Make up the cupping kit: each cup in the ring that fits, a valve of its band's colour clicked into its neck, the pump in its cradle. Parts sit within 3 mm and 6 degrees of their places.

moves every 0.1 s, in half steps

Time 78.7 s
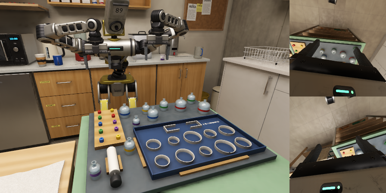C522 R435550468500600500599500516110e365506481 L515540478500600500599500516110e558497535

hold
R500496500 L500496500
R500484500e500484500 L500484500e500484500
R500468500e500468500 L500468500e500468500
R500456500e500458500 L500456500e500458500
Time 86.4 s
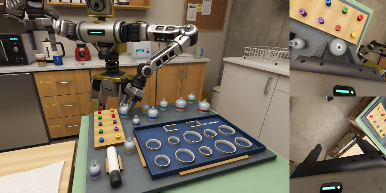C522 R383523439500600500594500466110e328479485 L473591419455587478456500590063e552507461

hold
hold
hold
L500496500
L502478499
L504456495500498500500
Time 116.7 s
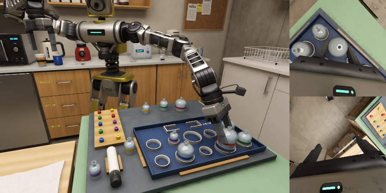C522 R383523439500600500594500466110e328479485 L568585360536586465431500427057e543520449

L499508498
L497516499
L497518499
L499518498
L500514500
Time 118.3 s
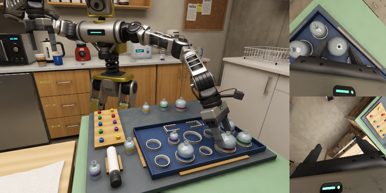C522 R383523439500600500594500466110e328479485 L567587360537586465431500427070e542521449

L484456556500512500500
L478466580500520500500
L473478592501524502500
L470486595501526502500
L468490596501528502500e523418575
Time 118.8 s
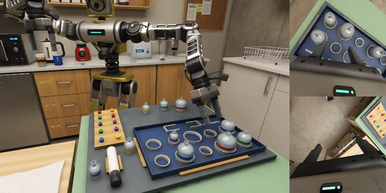C522 R383523439500600500594500466110e328479485 L561579380530586459419500441070e555501468

L469494597503528501500e513424569
L471496596501530502500
L471498596501530502500
L471498596501530502500
L471498596503530501500
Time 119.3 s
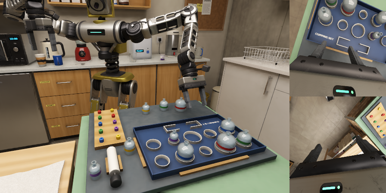C522 R383523439500600500594500466110e328479485 L554577404519586453407500462070e556482486

L471498596503528501500
L469498597500526500500
L469500597500524500500
L475502583501518502500
L482506560501510502500
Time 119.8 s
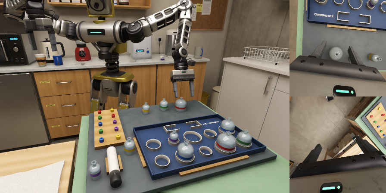C522 R383523439500600500594500466110e328479485 L546577432507586450401500487070e553473504

L490506534
L497504514
hold
hold
hold
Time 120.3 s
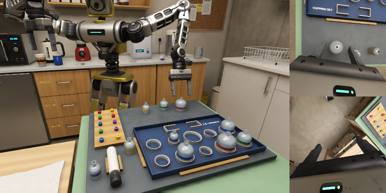C522 R383523439500600500594500466110e328479485 L545577436506587450401500488070e552474508

hold
L501524502
L501548502e521560511
L499554498500502500500e520572514
L499550498e515566510
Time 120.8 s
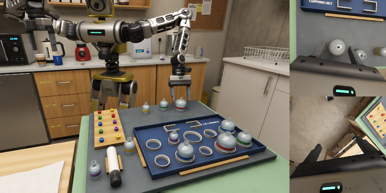C522 R383523439500600500594500466110e328479485 L545587436505587450401500489070e555484510

L498536501
L501522502
L500510500
hold
hold
hold
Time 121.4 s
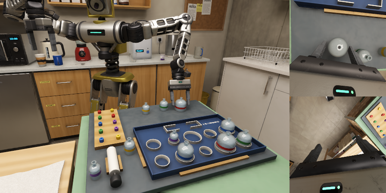C522 R383523439500600500594500466110e328479485 L545591436505587450401500489070e557490510

L500500500500500500479
hold
hold
hold
L502488499
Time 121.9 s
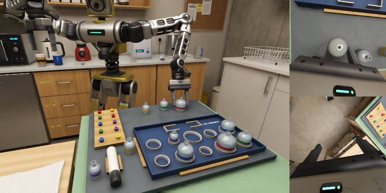C522 R383523439500600500594500466110e328479485 L545591436505587450401500489057e557490510

L501468495
L499456470
L499458431
L498470403
L498482394
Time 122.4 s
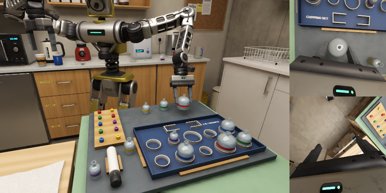C522 R383523439500600500594500466110e328479485 L544581420505587451401500489057e557484500

L497490393
L498494392
L498498392
L498500392
L499504393
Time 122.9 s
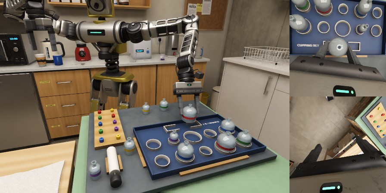C522 R383523439500600500594500466110e328479485 L543581391505587451401499489057e558494479

L499510393
L498514410
L499520440
L502516468
L503508489
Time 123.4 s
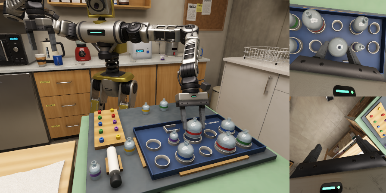C522 R383523439500600500594500466110e328479485 L543585373505587450401500489057e554506465

hold
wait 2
L500500500
L500502500
L497508499
L497514499
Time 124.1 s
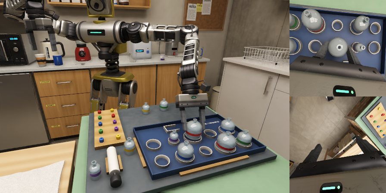C522 R383523439500600500594500466110e328479485 L543586373505587450401500489057e554507464

L497518499
L500518500
L500514500
L500510500
hold
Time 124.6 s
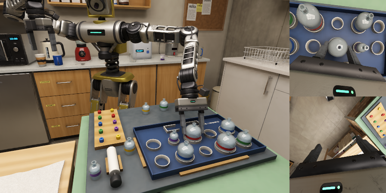C522 R383523439500600500594500466110e328479485 L543590373505587450401500489057e553508463

hold
L500502500500500500510
L500502500500500500509
L500496500
L500478500
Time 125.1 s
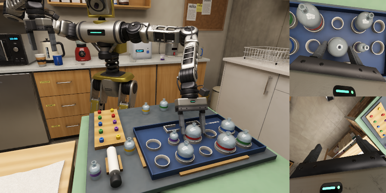C522 R383523439500600500594500466110e328479485 L543589373505587450401500489066e553508463

L496456505500502500500
L479440524500514500500
L462434546500528500500
L449448563500538500500
L439468573500544500500
